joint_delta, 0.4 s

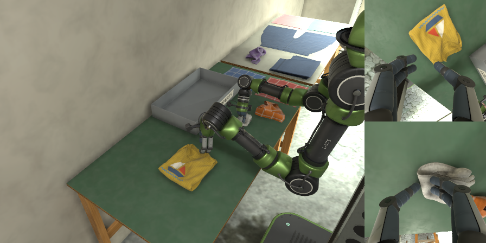R joints 1 15 76 31 -100 76, 544 -191 23, 4 -13 -99, 28 -95 13, 20, tips 0 -19 145, 12 18 147, -12 18 147. L joints 14 1 125 35 -91 131, 504 252 222, 17 0 -99, 70 -71 12, 35, tips 0 27 146, 12 -26 146, -12 -25 147. Torso joints 698. Base. Camera 53 947 1004, 49 -61 -62, -80 -59 -4

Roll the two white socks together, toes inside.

R501500498501501499490t500505500i500495500m500496500 L500500500500499501499t500500500i500501500m500500500 B500500500
